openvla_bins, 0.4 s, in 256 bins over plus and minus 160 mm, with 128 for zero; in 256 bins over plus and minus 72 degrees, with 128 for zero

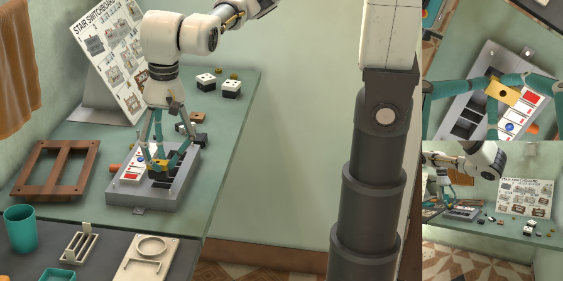R -97 49 1313, -2 87 49, -98 -12 17, 18, tips 0 -11 198, 15 9 199, -15 9 199. Base. Camera 779, -1 -87 -49

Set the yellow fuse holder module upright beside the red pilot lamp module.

131 143 137 129 127 129 4 128 128 128 128 128 128 129 128 127 128 128 128
